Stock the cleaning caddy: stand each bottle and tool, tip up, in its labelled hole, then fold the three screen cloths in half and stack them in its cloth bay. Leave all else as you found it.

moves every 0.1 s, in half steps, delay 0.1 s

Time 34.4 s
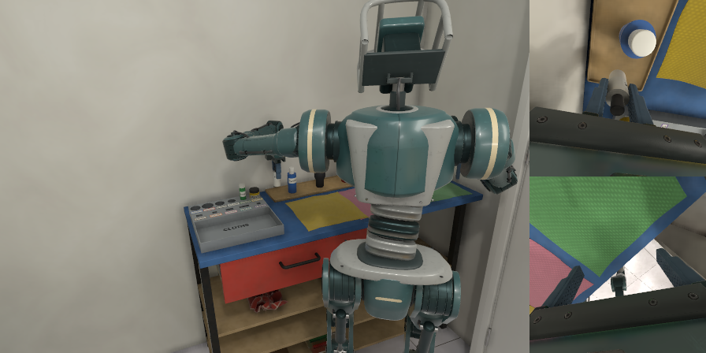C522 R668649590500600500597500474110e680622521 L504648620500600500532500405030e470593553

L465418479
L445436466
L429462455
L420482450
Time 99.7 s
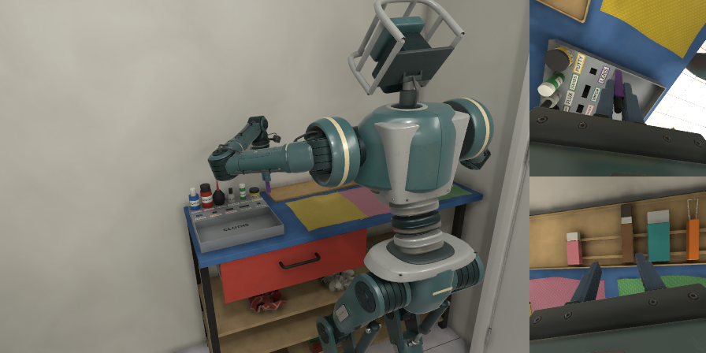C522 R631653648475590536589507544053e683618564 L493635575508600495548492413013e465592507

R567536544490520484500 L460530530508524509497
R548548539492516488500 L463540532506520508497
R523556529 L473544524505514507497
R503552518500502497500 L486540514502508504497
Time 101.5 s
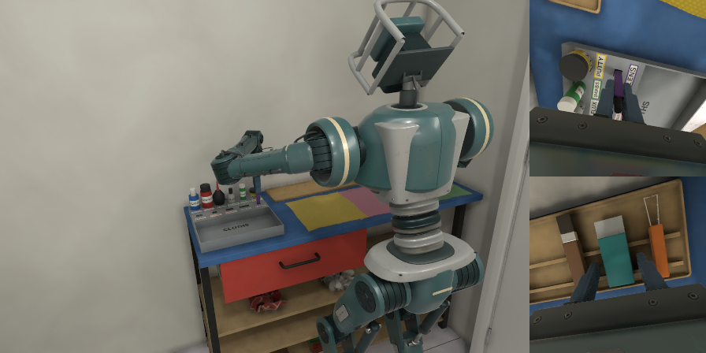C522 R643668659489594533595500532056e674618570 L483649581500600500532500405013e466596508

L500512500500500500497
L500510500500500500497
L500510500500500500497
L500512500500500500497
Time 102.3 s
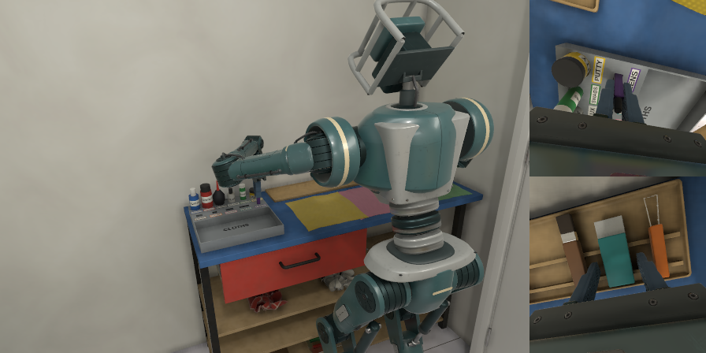C522 R643668659489594533595500532056e674618570 L483654581500600500532500405013e467598508

L500510500500500500497
L501510498500500500497
L501508498500500500497
L500506500500500500497
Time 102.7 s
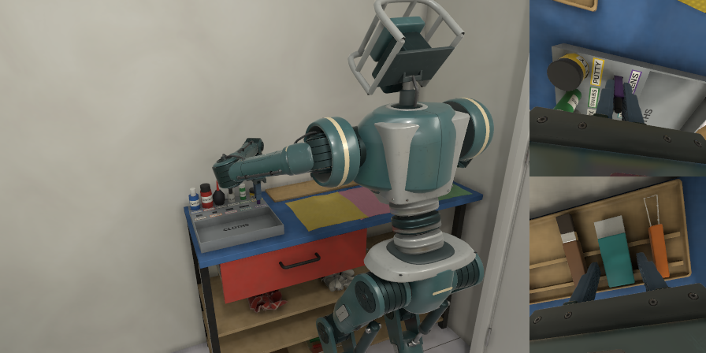C522 R643668659489594533595500532056e674618570 L483657581500600500532500405013e467599508

L499504502500500500497
L502502501500500500497
L502500501500500500497
L500500500500500500497
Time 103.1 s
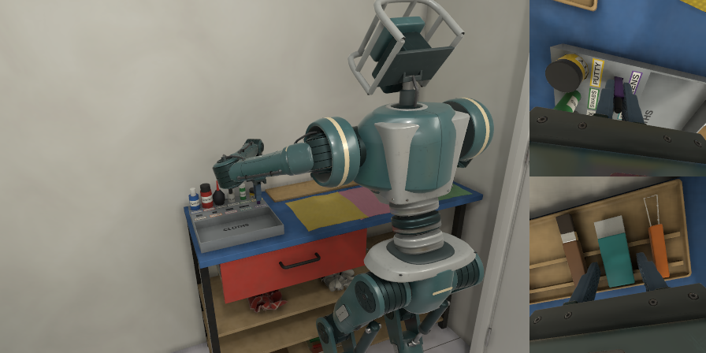C522 R643668659489594533595500532056e674618570 L483657581500600500532500405013e467599508

R500500500500500500496 L500500500500500500518
hold
R500500500500500500496
hold
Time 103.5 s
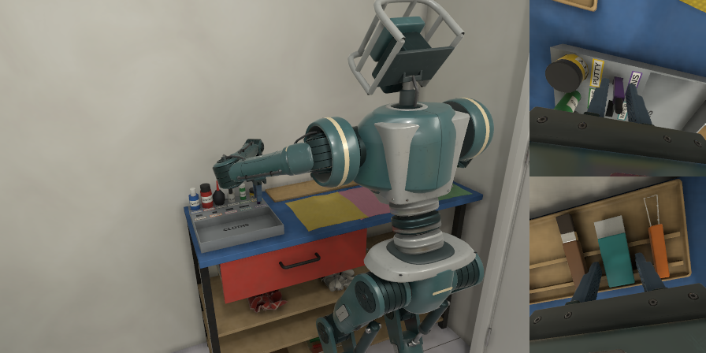C522 R643668659489594533595500532048e674618570 L483657581500600500532500405031e467599508

R500500500500500500496
hold
R500500500500500500496
hold
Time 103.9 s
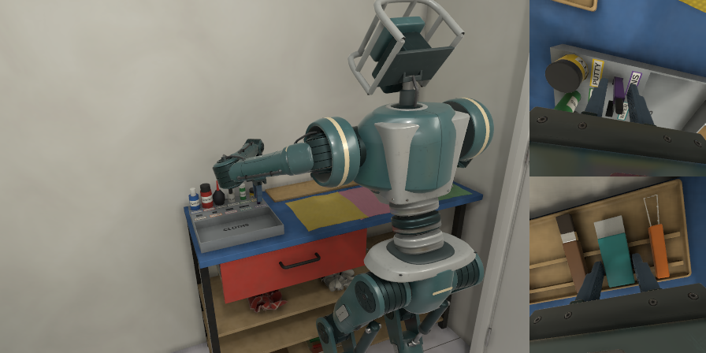C522 R643668659489594533595500532040e674618570 L483657581500600500532500405031e467599508

R500500500500500500496
hold
R500500500500500500496
hold
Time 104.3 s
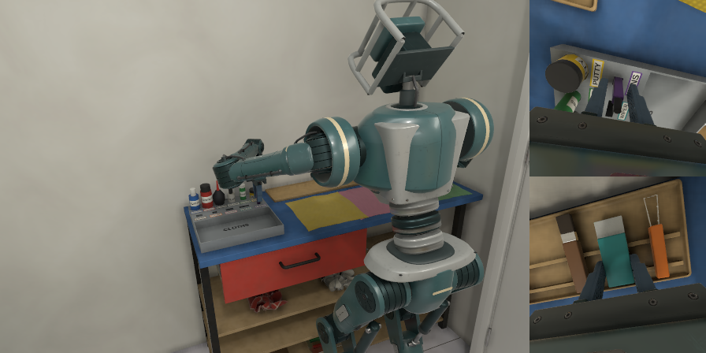C522 R643668659489594533595500532037e674618570 L483657581500600500532500405031e467599508

R500500500500500500496
hold
hold
hold
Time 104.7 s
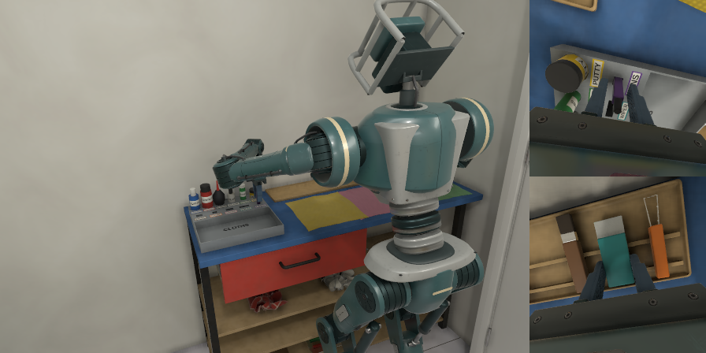C522 R643668659489594533595500532037e674618570 L483657581500600500532500405031e467599508

hold
hold
R501486498 L500486500
R499470494 L500470500
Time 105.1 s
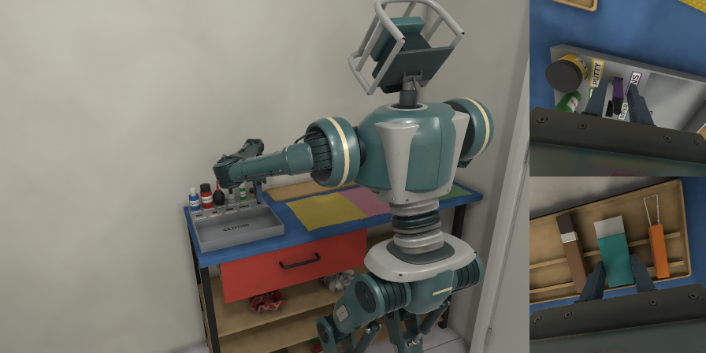C522 R643668659489594533595500532037e674618570 L483657581500600500532500405031e467599508

R496450489502498501500 L498452499
R484442482502496504500 L498438499
R460450470505488509500 L500424500500498497500
R432466460509480515500 L507422501498494496500e495466506
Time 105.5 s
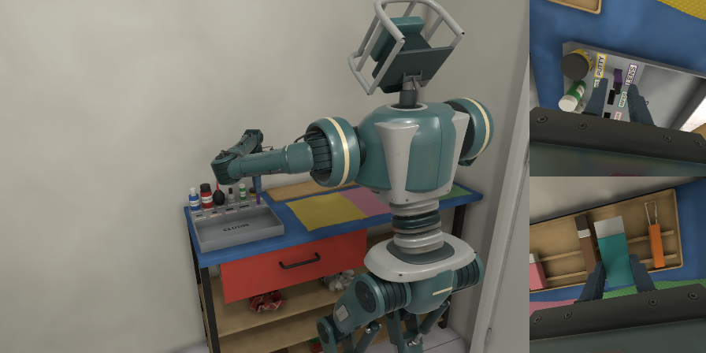C522 R640658656486593534594501534037e677616569 L483646581500600500532500405031e466596508

R419476454512476517500 L516440500495486493500
R415478456513476519500 L521462499492478491500
R415480456513476519500 L526480500490474490500
R415480456513476519500 L527488502492474488500
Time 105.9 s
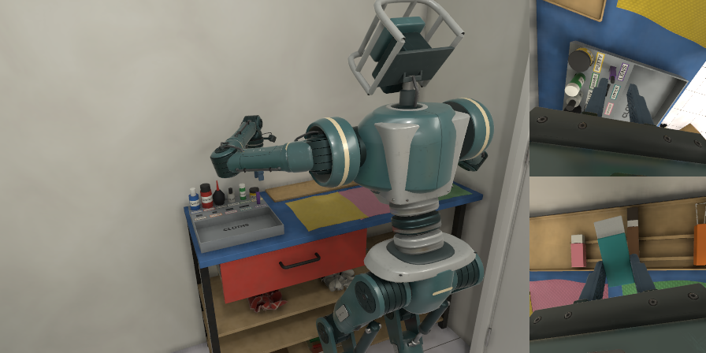C522 R623652646469587538586509550037e681620564 L487635581506600497543494410031e466591510

R416480454513476519500 L528492500492474488500
R417480453512476517500 L526492500492474488503
R417480453512476517500 L526492500490474490500
R417478453513476519500 L526494500490474490500
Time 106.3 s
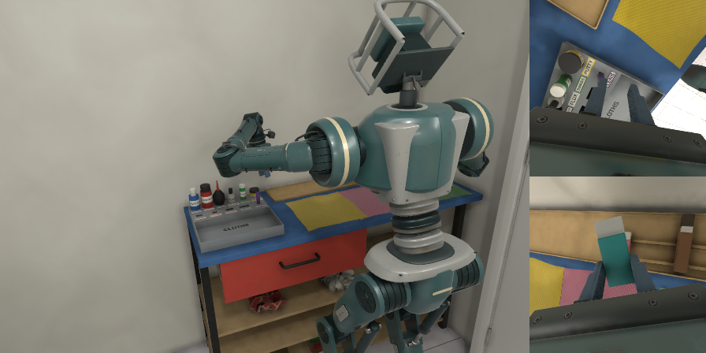C522 R606648636452578539575514565037e681624561 L492633581516598493559485421034e468591513

R416480452513476519500 L527494502492474488500
R416480452512476517500 L527492502492474488500
R414482450512474517500 L527492502492474488500
R415484449513476519500 L527492502492474488500
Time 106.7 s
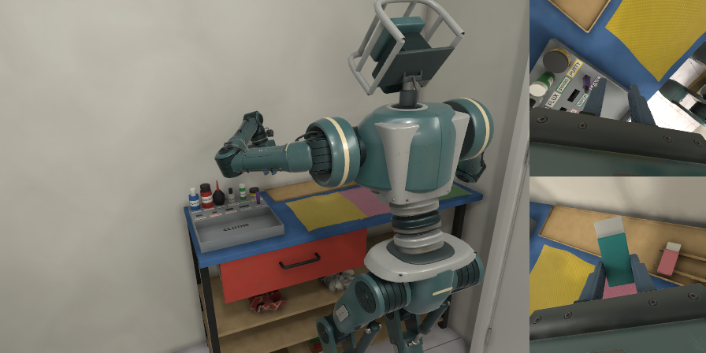C522 R588644626436568536560516579037e677628558 L498631582525596490571474435034e469592515

R415486446513476519500 L527492502492474488500
R416488445513476516500 L527492502492474488503
R416492445513478516500 L526492503492476488500
R416496442512478517500 L526492503492476488500
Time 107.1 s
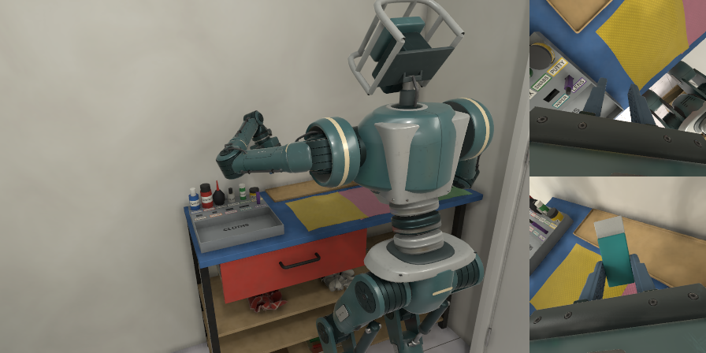C522 R570641614422555529543514589037e672633557 L504629582536593490580464451037e470594515

R419498441512478517500 L526492503492474488500
R419500441513478516500 L527492502492474488500
R419500441511478514500 L527490502492474488500e497500495
R419500441510478516500 L526490503490474487500
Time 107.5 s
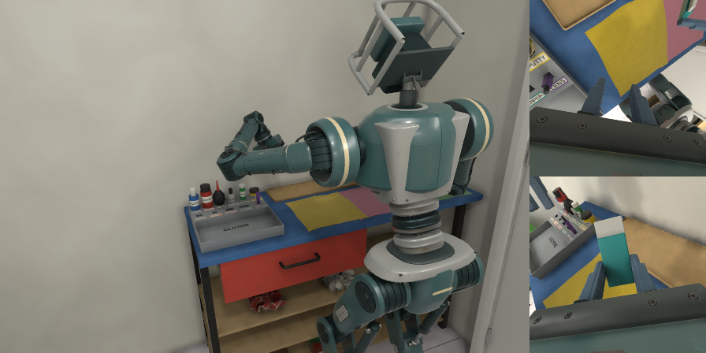C522 R552640602412543520526510596037e664638554 L510628583545589492584454469037e470595515

R420500440510478516500 L526492503492474488500
R422500441511480514500 L526494503490474490500
R431500449511482514500 L522492502492478491500
R443500456508484512500 L519492502494482492500
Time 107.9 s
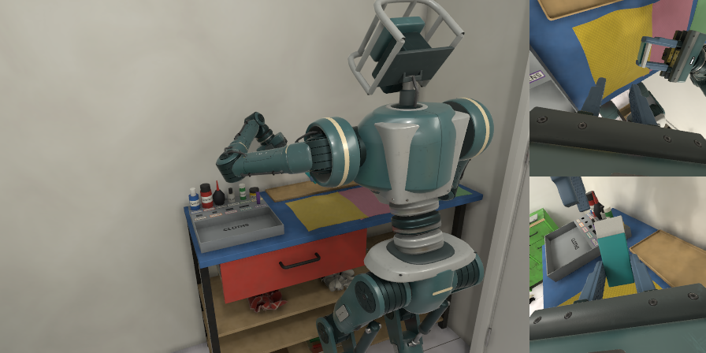C522 R535640589406532509511504599037e654642553 L515626583554584496584446489037e470596514

R460500470505488509500 L514496501495486493500
R474500481503492505500 L509498502497490495500
R488500490
hold
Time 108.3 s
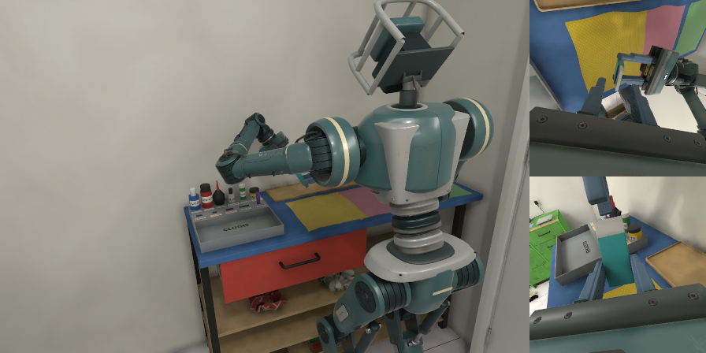C522 R527640583403526502502500600037e649643553 L518625584558582498582442498037e470597513

R500500500
R500500500
L500500500
L506504499
L510510500
L516520500502498501500
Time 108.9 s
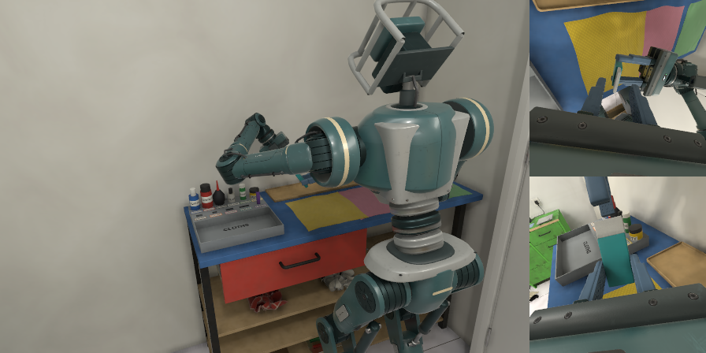C522 R527640583403526502502500600037e648643553 L518626584558582498582442498037e470597513

L518526500
L523532498
L524534499499500502496
L523532501
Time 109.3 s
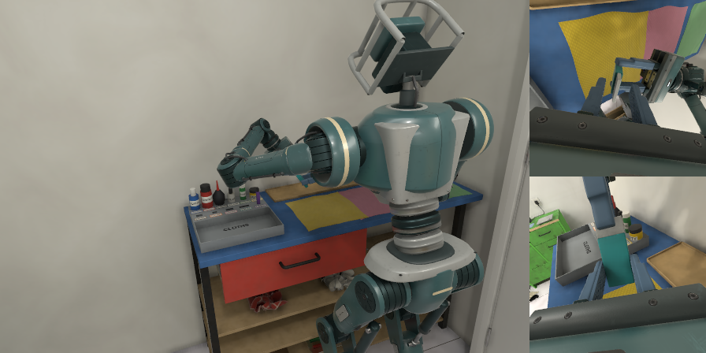C522 R527640583403526502502500600037e648643553 L523631584557582499582443499036e470600513

L518528500500500500500
L514520499
L508512499
L504506501
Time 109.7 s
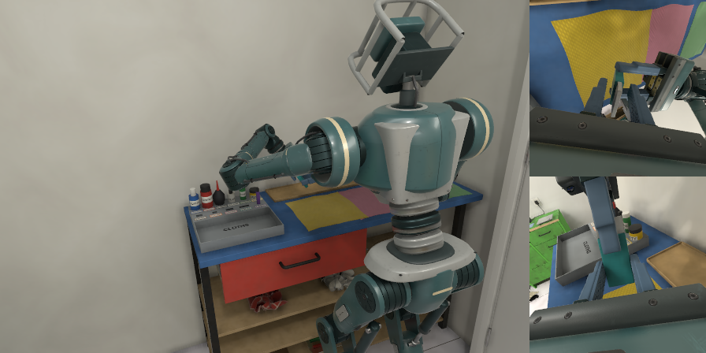C522 R527640583403526502502500600037e648643553 L526637584557582499582443499033e472603513

L502502501
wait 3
L500500500500500500496
hold
L500500500500500500496
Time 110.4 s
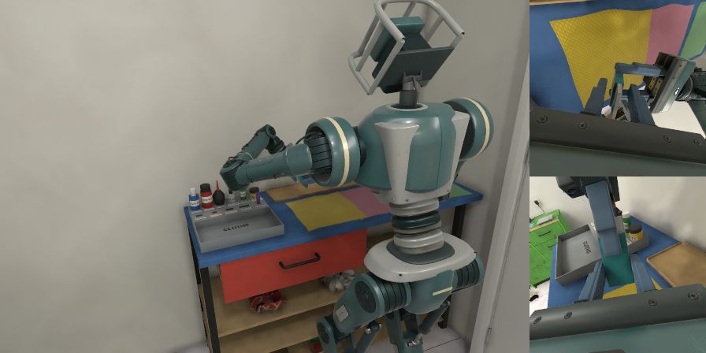C522 R527640583403526502503500600037e648643553 L527637584557582499582443499032e472603514

L500500500500500500496
hold
L500500500500500500496
hold
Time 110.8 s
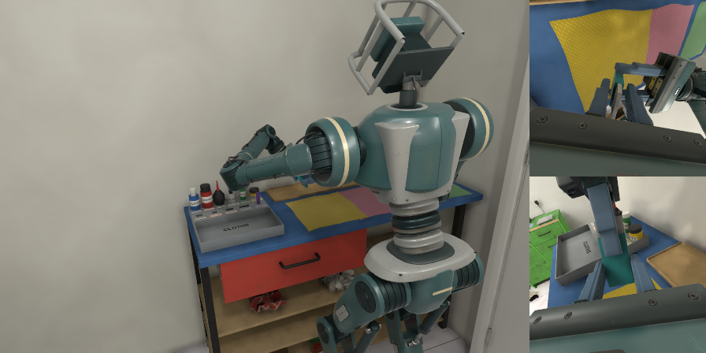C522 R527640583403526502503500600037e648643553 L527637584557582499582443499025e472603514

L500500500500500500496
hold
L500500500500500500496
hold
